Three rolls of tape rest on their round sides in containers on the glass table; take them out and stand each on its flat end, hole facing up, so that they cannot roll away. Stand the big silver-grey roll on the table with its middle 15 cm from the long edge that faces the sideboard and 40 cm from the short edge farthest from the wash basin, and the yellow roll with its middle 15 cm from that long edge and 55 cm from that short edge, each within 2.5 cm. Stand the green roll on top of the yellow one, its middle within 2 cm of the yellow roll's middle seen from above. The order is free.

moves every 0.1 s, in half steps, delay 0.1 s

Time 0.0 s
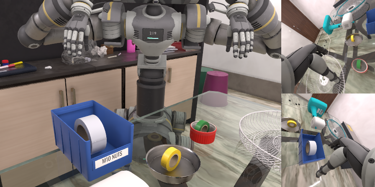C520 R453538439500600500494500400081t513490603i518589604m503590605r489590602l476588586e391534490 L573536437500600500506500600081t513510603i518411604m503410605r489410602l476412586e636537483

hold
L494504497500502500500t500497501i500503501m500504500r500504500l500503501e499498498
L483512494500504500500t500496501i500505501m500505500r500505500l500503502e500492496
L464524489500508500500t500495501m500505500r500505500e495490487
L442538483500512500500i500503500m500501500r500504500l500501501e481504467
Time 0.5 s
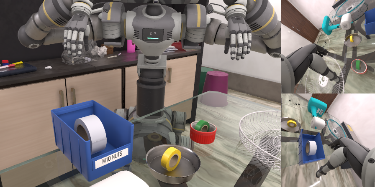C520 R453538439500600500494500400081t513490603i518589604m503590605r489590602l476588586e391534490 L569538435500600500509500600079t513506604i518416605m503415605r490415602l476415587e635536482

L424546479500516500500t500490502i500505501m500503500r500502500l500502501
L414550478500518500500t500499500i500501500m500502500l500501500
L410552480500518500500t500492501i500504501m500503500l500501501
L409548483498518501500t500486501i500507501m500504500
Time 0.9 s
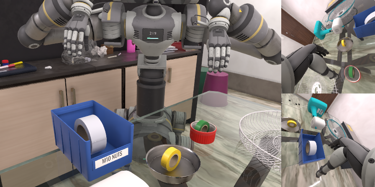C520 R454538439500600500494500400081t513490603i518589604m503590605r489590602l476588586e391534490 L551549431500600500522500598071t513501605i518419606m503417605r490417602l477416588e624543469

L409544483498520501500t500503499i500499499m500499500l500502501
L409540483500520500500i500496499m500499500l500501500
L410538480500518500500
L410534480500518500500l500499500
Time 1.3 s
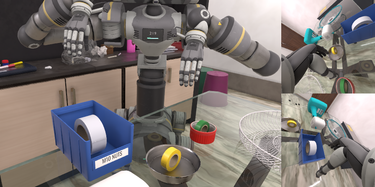C520 R453538439500600500494500400081t513490603i518589604m503590605r489590602l476588586e391534490 L531558427500600500536500593072t513502605i518418605m503418605r490417602l477418588e609551458

L410532480500520500500e434516466
L410528480498520501500e435512468
L410524480499520503500e433512472
L409522478501518502500e430510474
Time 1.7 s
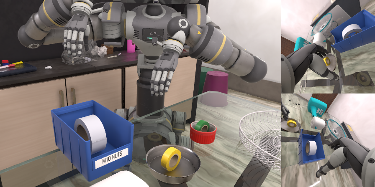C520 R453538439500600500494500400081t513490603i518589604m503590605r489590602l476588586e391534490 L511565422500600500550500587074t513504604i518417605m503418605r490417602l477417588e594554450

L409518478500518500500
L410514480498520501500
L410510480498520501500
L410508480500518500500
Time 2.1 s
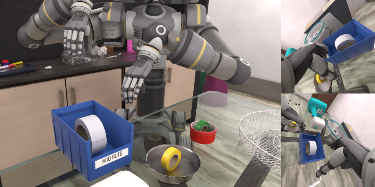C520 R454538439500600500494500400081t513490603i518589604m503590605r489590602l476588586e391534490 L491568417500600500562500579074t513504604i518417605m503418605r490417602l477417588e578555445

L409504478500518500500
L409502478500520500500
L415500480498518501500
L423496482499516503500e437478495
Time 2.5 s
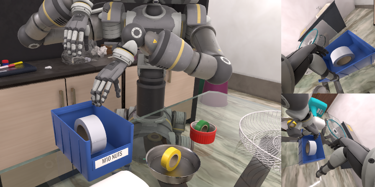C520 R453538439500600500494500400081t513490603i518589604m503590605r489590602l476588586e391534490 L471569413501600500572499569074t513504604i518417605m503418605r490417602l477417588e561552443

L439494486499512503500
L461496492500508500500
L479500496500504500500
hold
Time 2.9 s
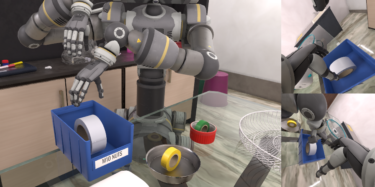C520 R453538439500600500494500400081t513490603i518589604m503590605r489590602l476588586e391534490 L461568410500600500577500564074t513504604i518417605m503418605r490417602l477417588e552549443

hold
hold
hold
L500504500
L500512500
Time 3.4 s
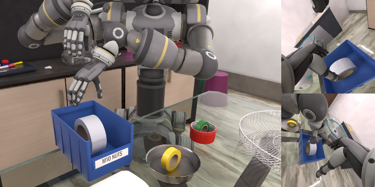C520 R453538439500600500494500400081t513490603i518589604m503590605r489590602l476588586e391534490 L461568410500600500577500564074t513504604i518417605m503418605r490417602l477417588e552549443

L502524499
L502534499500502500500t500498500i500502500m500502500r500502500l500501501
L501544497t500494500i500505500m500505500r500505500l500504502
L499550498i500505500m500505500r500505500
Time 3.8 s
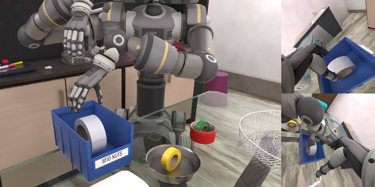C520 R453538439500600500494500400081t513490603i518589604m503590605r489590602l476588586e391534490 L462575410500600500577500563070t513502604i518420605m503420605r490419602l477418589e553553444

L500546500t500498500i500502500m500501500r500505500
L500540500t500493500i500504500m500502500r500507500l500504502
L500528500t500498500i500501500r500501500l500501500
L500518500t500495500i500504500m500505500r500503500l500503501
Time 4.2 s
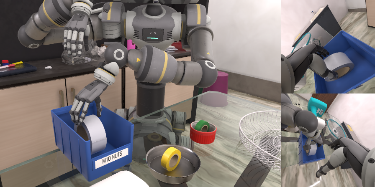C520 R453538439500600500494500400081t513490603i518589604m503590605r489590602l476588586e391534490 L462584410500600500577500563059t513495604i518424605m504423605r490425602l477423591e554557446

Lt500494500i500506500m500508500r500505500l500505501
Lt500491500i500510500m500510500r500509500l500508501
Lt500496500i500510500m500510500
Lt500501500i500505500m500505500r500505500l500504500
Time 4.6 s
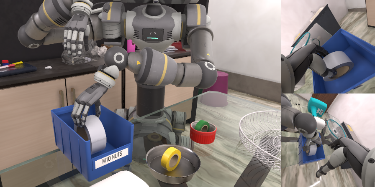C520 R453538439500600500494500400081t513490603i518589604m503590605r489590602l476588586e391534490 L462585410500600500577500563046t513490605i517432605m504432605r490432602l477430592e554558446

Lt500495500i500502500m500501500r500505500l500505500
Lt501481497i500505499m500501499
Lt501471494i500511498m500504499
Lt501470493i500513498m500506499r500504499
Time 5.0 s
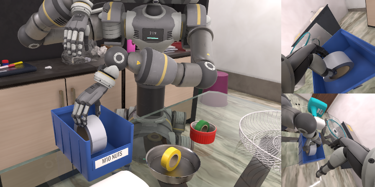C520 R453538439500600500494500400081t513490603i518589604m503590605r489590602l476588586e391534490 L462585410500600500577500563043t514488604i518433605m503433605r489433603l477435592e554558446

Lt501471492i500516497m500509498l500501500
Li500517497m500510498l500502500
L500498500
L500488500t500471493
L500474500
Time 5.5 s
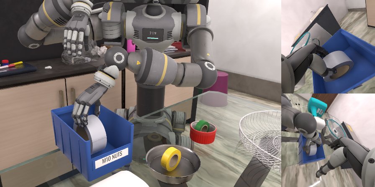C520 R453538439500600500494500400081t513490603i518589604m503590605r489590602l476588586e391534490 L462584410500600500577500563042t514488604i518433605m503433605r489433602l477437592e554558446

L498450501
L498428501t499473493i499515497m500508498e496460484
L500412500t499475494i499514498e495450482
L502406499t499476494e491448484
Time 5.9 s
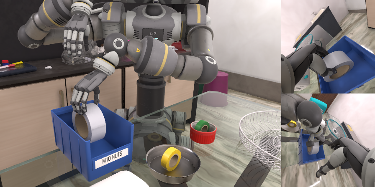C520 R453538439500600500494500400081t513490603i518589604m503590605r489590602l476588586e391534490 L462570410500600500577500563043t514488605i517433605m503433605r489434602l477437592e553550443

L504404502t499476495i500513498m501507499e492448486
Rt500502501i500498501m500498500r500498500l500499501 L507408505499502503500e500454488
R505500497501500497500t500505501i500495501m500495500r500495500l500496502 L522422510496506509500i500514498
R512500493500498493500t500508501i500492501m500492500r500492500l500494503e500494500 L542438517492510514500t499475494
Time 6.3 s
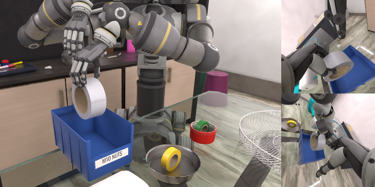C520 R454538439501600500494500400081t513492604i518587605m503588605r490588602l476586587e392534490 L464551411497600499579503562043t513488605i517433605m504433605r489434602l477437592e554541440

R527500487501494486500t500510500i500490500m500490500r500490500l500493504e501490497 L561462525490512519500
R539498480501492478500t500510500i500490500m500489500r500489500e506500487 L572482533489516525500t500473493m500508498
R553500472502492471500t500511500i500490500m500489500r500489500l501494503 L577494534488518528500t500471493i500515498
R560500468502490467500t500505500i500498500m500498500r500494500l501493502 L577496534488518528500t501471492i500516497m500509498
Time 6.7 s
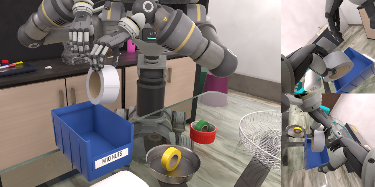C520 R463538435516599502499502400058t513504604i518574605m503575605r490575602l477578591e393535487 L478545417479597491583523551043t513488605i517433605m503433605r489433602l477437592e573549443

R562500467501490465500t501517499i500492500m500496500r500495500l500494501 L576496537488518528500
R563500469502490467500t500502500i500498500r500499500l500499500 L578496536486518529500
R564500468502490467500t500505500i500496500r500498500l500498500 L580498535486518529500t500472493i500515497m500508498
R563502466501490465500t499495500i500501500m500498500l500499500 L578500536488518528500
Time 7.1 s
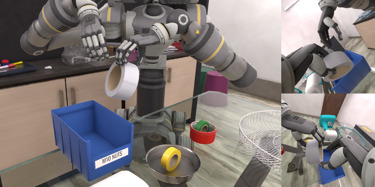C520 R477538428540591506508503400046t513512604i518569605m503571605r490571602l477574592e398541480 L494544425457589486581545537043t513488604i517434605m503433605r489433602l477437592e595561454

R562502467501488465500 L575498535488518528500t500473493i500514497
R560500468502488467500t500497500m500499500 L574498533488518528500t500474494i500513498
R558502469503490468500 L572500530489518525500
R551502473502492471500 L563500526490516522500t500475494i500512498m501507498
